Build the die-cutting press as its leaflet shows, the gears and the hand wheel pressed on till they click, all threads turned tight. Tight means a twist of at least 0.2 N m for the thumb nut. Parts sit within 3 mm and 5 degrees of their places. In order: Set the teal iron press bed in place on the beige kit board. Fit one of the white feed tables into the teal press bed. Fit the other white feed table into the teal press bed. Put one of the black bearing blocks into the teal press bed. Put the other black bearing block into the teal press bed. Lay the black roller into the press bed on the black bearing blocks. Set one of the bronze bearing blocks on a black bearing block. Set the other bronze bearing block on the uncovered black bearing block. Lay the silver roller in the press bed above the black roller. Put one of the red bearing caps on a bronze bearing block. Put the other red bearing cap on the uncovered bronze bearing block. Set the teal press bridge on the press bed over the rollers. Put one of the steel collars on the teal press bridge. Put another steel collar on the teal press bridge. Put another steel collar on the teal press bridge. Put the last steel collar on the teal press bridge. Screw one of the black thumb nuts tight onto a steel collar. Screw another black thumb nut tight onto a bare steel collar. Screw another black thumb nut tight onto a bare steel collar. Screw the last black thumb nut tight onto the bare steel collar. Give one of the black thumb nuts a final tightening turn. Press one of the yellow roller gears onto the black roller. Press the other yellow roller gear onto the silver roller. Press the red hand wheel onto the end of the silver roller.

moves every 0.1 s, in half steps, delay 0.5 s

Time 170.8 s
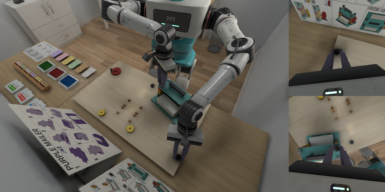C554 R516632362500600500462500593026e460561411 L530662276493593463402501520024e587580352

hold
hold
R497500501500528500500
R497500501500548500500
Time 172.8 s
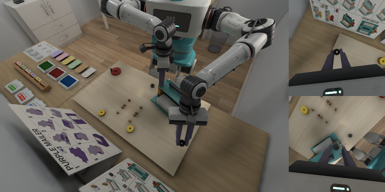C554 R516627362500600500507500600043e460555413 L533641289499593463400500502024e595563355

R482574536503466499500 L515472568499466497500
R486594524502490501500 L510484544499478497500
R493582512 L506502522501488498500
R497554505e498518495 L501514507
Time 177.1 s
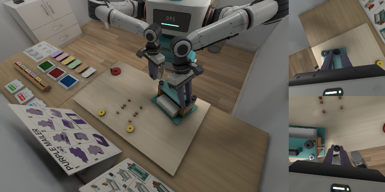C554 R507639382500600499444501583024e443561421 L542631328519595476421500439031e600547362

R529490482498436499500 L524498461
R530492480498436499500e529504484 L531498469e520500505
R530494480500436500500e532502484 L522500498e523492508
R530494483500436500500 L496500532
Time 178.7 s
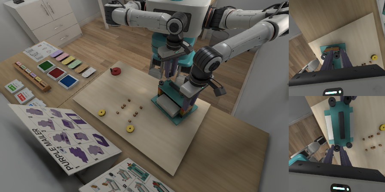C554 R527627370500600500408500461024e463564409 L544632325500600501421500439031e611555359

L528500454
L522500460
hold
hold
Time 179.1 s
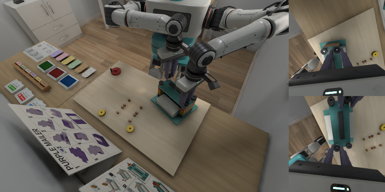C554 R527628370500600500408500461024e463565409 L540632331500600500421500439031e609554359

hold
R498504499 L507500504
R497508498 L512500516
R498512499 L495500534e507486508
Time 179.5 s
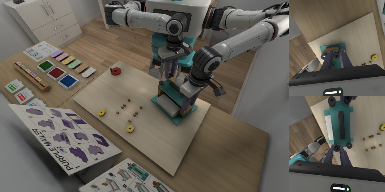C554 R527628370500600500408500461024e463565409 L544632325500600501421501439031e610556358

R500514500 L471498543
R499514502 L466498532
R499514502 L477498501
R499516502 L504502468
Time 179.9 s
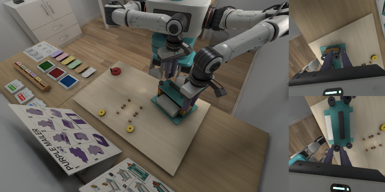C554 R527628370500600500408500461024e463565409 L544632324500600500421500439031e611556359

L529502452
L523500458
hold
hold
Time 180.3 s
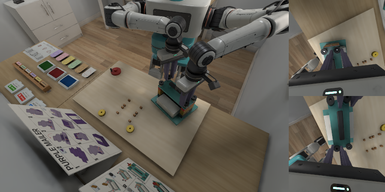C554 R527630369500600499408500461024e462566409 L540632331500600499421500439031e609553359

hold
R504510505 L508500502
R505504507 L512500511
R501504507 L495500534
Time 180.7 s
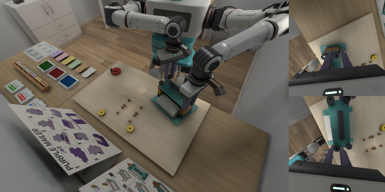C554 R527630369500600499408500461024e462566409 L544632325500600501421501439031e609555359

R495502504 L470500545
R493502501501500498500 L466498532
R494500494 L478498502
R498500492 L504500468
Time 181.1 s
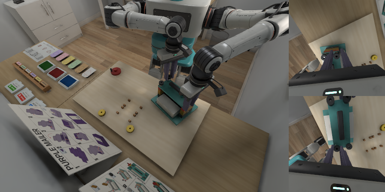C554 R527630369500600499408500462024e463566409 L544632325500600500421500439031e610555359

R502500492 L530502455
R505500496 L533502466
R505500498 L522502498
R503506499 L494500531
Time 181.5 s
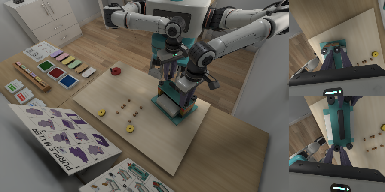C554 R527630370501600500408501461024e462566409 L540632331500600499421500439031e609554359

R498510499 L471498543
R498508499 L468500533e477488501
L476500505e473492499
L486500492
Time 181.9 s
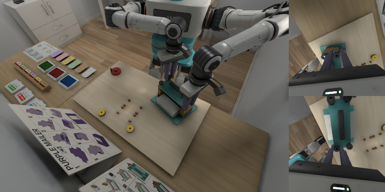C554 R527630370500600501408500461024e463566408 L544632325500600500421500439031e611556359

hold
hold
R499504497500500500510 L516502472
R499504497500500500507 L533502454
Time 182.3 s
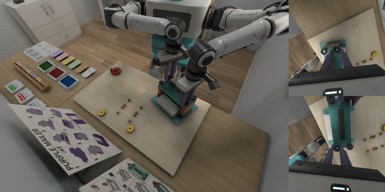C554 R527631370500600500408500461024e462567408 L540632331500600500421500439031e609554359

L534500464
R502504497 L523500497
R511504488 L497500530
R520506481 L471500543
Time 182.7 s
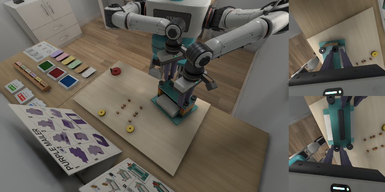C554 R527631370500600500408500461024e462567408 L539632330500600500421500439031e607554359

R510506503 L467502530
R490504538 L482502499
R478500536 L505498471
R480498507 L527498456
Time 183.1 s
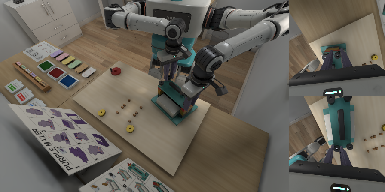C554 R527631370500600500408500461024e462567408 L545632326500600500421500439031e612555359

R496500466 L531498469
R516500447 L522500498
R521500463 L496500532
R519500495 L470500545
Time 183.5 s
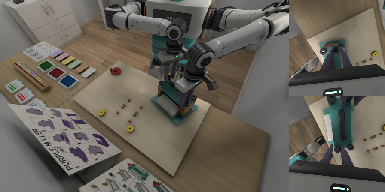C554 R527632371500600500408500461031e462567408 L540632330500600500421500439031e608554359

R502500533e487488507 L467500534
R482498552 L478500502
R477498537 L506500469
R481500505 L530500455
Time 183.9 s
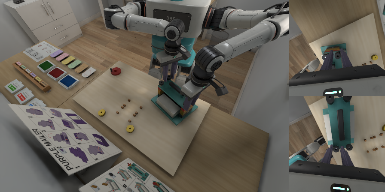C554 R527632368501600501408501461031e463568408 L545632325500600500421500439031e612555359

R498500467 L533500466
R516502447 L522502498
R522500462 L496502532e507486508
R519500495 L470500545
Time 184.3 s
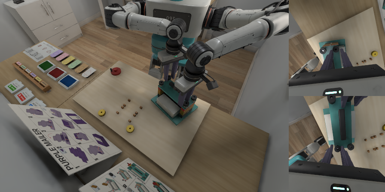C554 R527632372500600500408500461031e461566409 L539632330500600500421500439031e608554359

R502500533 L466500532
R482498552 L478500502
R477498537 L506500469
R480500503 L530500455
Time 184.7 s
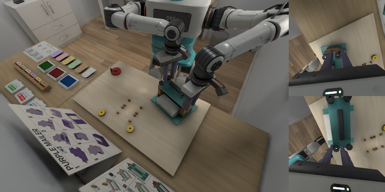C554 R527632368501600501408501461032e463567408 L545632325500600500421500439031e612556359

R499502465 L533500466
R516502447 L522500498
R522502462 L495500529
R519500495 L470500545
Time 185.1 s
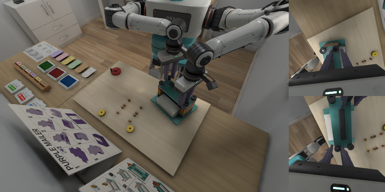C554 R527632372500600500408500461031e461567409 L539632330500600500421500439031e608554359

R502500533 L468500533
R482498552 L478500502
R477498537 L504500468
R479498504 L528500454
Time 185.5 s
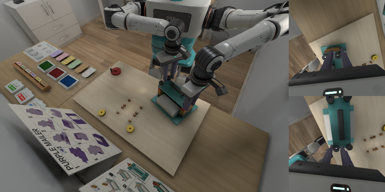C554 R527632368501600501408501461032e463568408 L545632326500600500421500439031e612555359

R497500464 L533500466
R516502447 L522500498
R522502462 L495500529
R519502495 L473500544
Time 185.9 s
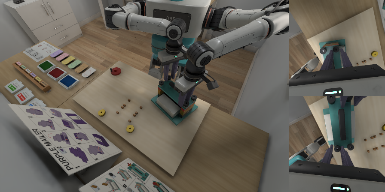C554 R527632372500600500408500461031e461567409 L539632330500600500421500439031e608554359

R504500534 L481500526
R484498553 L499498493501502498468
R477498537e462492515 L504500484
R479498504e481490510 L502500492502500501500
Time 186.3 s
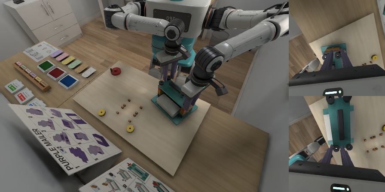C554 R527632368501600501408501461031e463568408 L545632326500600500421500439031e612556359

R495500468e512500495 L501500498
R516500447
R522500462
R519500495 L500500500500508500500
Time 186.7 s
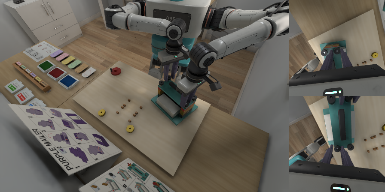C554 R527632372500600500408500461031e461567409 L542632329500600499421500439031e610555359

R503500531 L500500500500544500500
R483500550 L500500500500584500500e501508498
R477500537 L500500500500604500500
R478500511 L500500500500600500500
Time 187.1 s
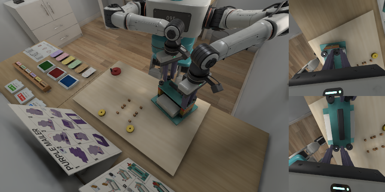C554 R527632368501600501408501461031e463567408 L542632328500600500421500439024e610555359

R487500495 L500500500500564500500
R495500497 L500500500500526500500
R495500497
L500500500500506500500
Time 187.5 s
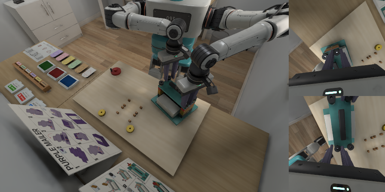C554 R527632372500600500408500461031e461567409 L542632328500600500406500467024e610556359

hold
hold
hold
hold
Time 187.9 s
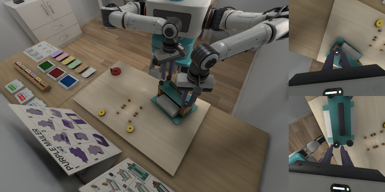C554 R524632373501600500408501461031e459567410 L542632328500600500401500512024e611558358

L499500502
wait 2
R506500469 L499500502500504500516
R519500446
R522500457
R518500492 L499498502
R503500531 L503480504
R482500552 L510458503500502500519
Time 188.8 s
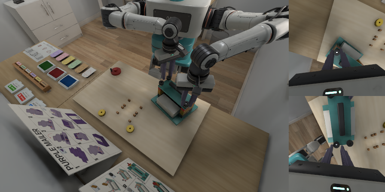C554 R524632373501600501408501461031e458567410 L542632328500600500401500513024e611558358

R476498539 L521436507
R479498504 L532426513
R498500467 L530438512e524474518
R516502447 L521458507
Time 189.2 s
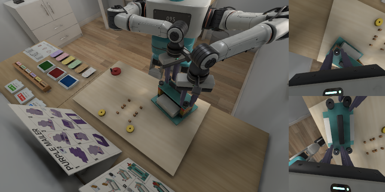C554 R529632367500600501408501461031e466568407 L542632328500600500401500514040e611558358

R510502457 L511480501
R500502479 L503494499
hold
hold
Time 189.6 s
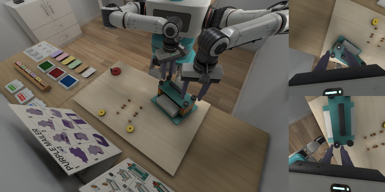C554 R525632373500600500408500461031e459567410 L546619330500600500401500515059e615554361

hold
hold
L498502499
hold
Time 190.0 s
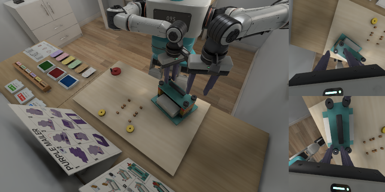C554 R528632366501600501408501461031e465568407 L550613331500600500401500514059e617551363

hold
hold
R505502503
R512500511
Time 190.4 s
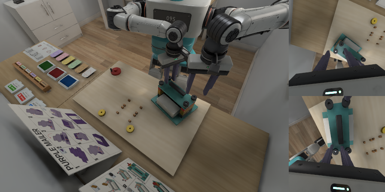C554 R528632366501600501408501461031e465568407 L549613331500600500401500515059e617551362

R502500533
R483500550 L500500500
R477500537
R479498504
R497500469
R517502450
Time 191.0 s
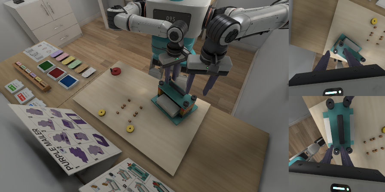C554 R529632367500600500408501461031e465568407 L549613331500600500401500515059e617551362

R522500462
R520500493
R503500531e487488507
R482500552
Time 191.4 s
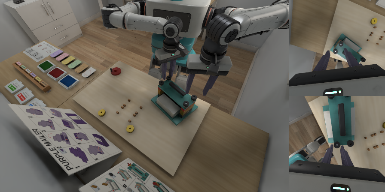C554 R525632373500600500408500461031e459567409 L549613331500600500401500515059e617551362

R477500537
R479500504
R498500467
R516500447
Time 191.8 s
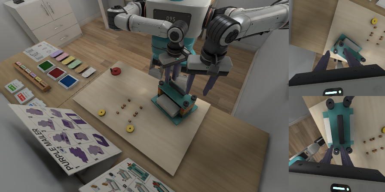C554 R529632367500600501408500461031e466568407 L549613330500600500401500515059e617551362

R522500462
R519500495
R503500531
R483500550
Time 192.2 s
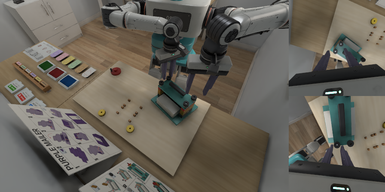C554 R525632373500600500408500461031e459567410 L549613331500600500401500515059e617551362

R476500539
R478500506
R498500467
R515500449
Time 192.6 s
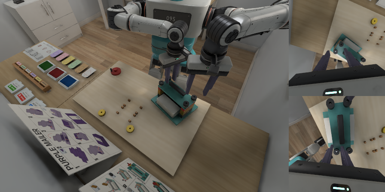C554 R529632367500600501408501461031e466567407 L549613330500600500401500515059e617551362

R510500474
R500500509
R497500517
R501500507
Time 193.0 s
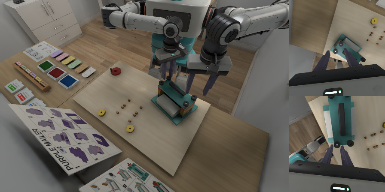C554 R525632373500600500408500461031e459567410 L549613331500600500401500515059e617551362

R502500501
R500500500500500500469
hold
hold
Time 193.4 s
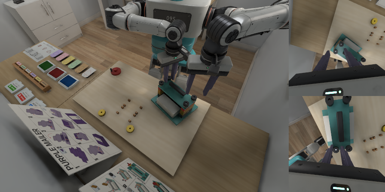C554 R527632369500600501408500461031e463568408 L549613330500600500401500515059e617551362

hold
R498500499500508500500
R498500499500544500500
R498500499500584500500
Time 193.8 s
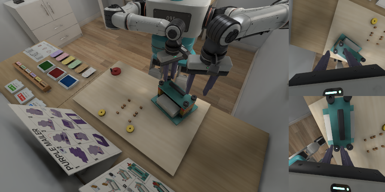C554 R527632370500600500408500461031e462567408 L549613331500600500401500515059e617551362

R498500499500604500500e504480505
R498500499500602500500
R498500499500566500500
hold
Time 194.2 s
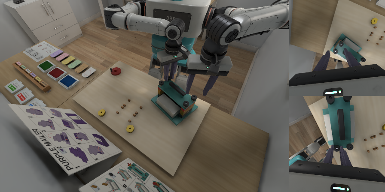C554 R527632370500600500407501463024e462567408 L549613331500600500401500515059e617551362

R498500499500510500500
hold
hold
R498500499500504500515
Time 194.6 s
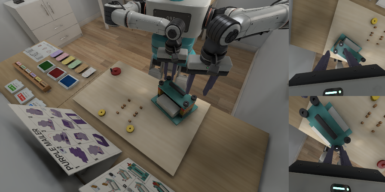C554 R527632370500600500404500528024e462564409 L549613331500600500401500514059e617552362

hold
hold
hold
hold
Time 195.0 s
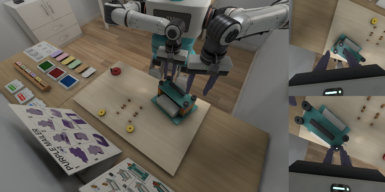C554 R527632370500600500407501538025e462564409 L549613331500600500401500515059e617552362

hold
R502488501
R502466501
R502452501
R502452501
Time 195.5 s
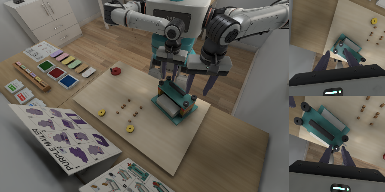C554 R526632370500600500408500539040e462564409 L549613331500600500401500515059e617552362

R500466500
hold
R500498500
hold
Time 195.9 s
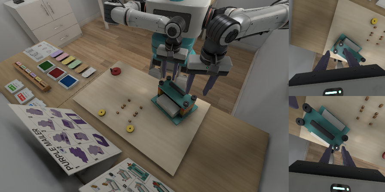C554 R527629370500600500408501539040e463562410 L549613331500600500401500515059e617552362

hold
B500500495
B500500481
L498500499 B499500464
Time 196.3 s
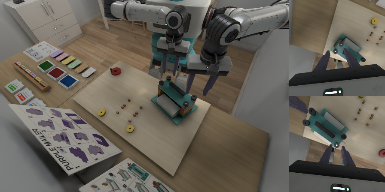C554 R527621370501600500408501539040e463559411 L549613331500600500401500515059e617552362

R497500501 L496500500 B499500451
B499500446
B500500450
R500500500 B500500464
B500500483
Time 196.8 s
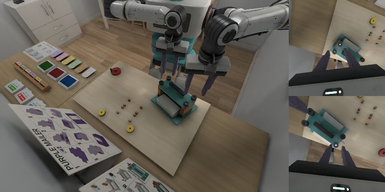C554 R525621370500600500409500541040e462559413 L546613331500600500401500517059e615552361

R503500499 L504500500
hold
L501500498
hold
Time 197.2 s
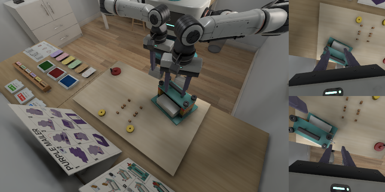C554 R510621375501600500416501555040e455559427 L525613333500600500405500532059e597552352

hold
hold
L513492493
L528480486
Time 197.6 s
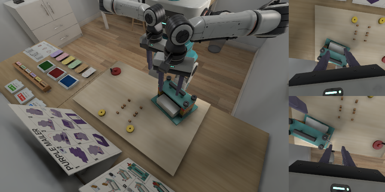C554 R508621376501600500418501557040e454559429 L522613333500600500406500535059e594552350

L547466478
L559458473
L562456471
L559460473
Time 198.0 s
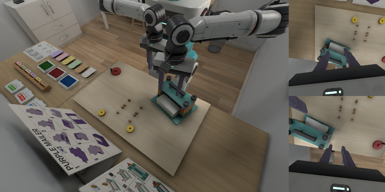C554 R507621376500600500418501557040e454559429 L522613333500600500406500535059e594552350

L544470479
L528480486
L513490493
hold
